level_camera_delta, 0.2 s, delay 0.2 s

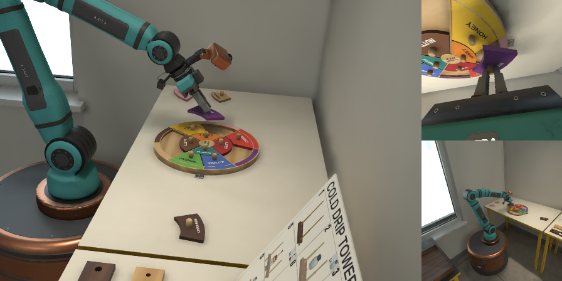R 19 599 1424, 60 80 -4, 6 1 100, 13. Base. Camera 687, 2 45 89, 100 -6 0

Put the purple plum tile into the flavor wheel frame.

R525499457498543501488 B500500500
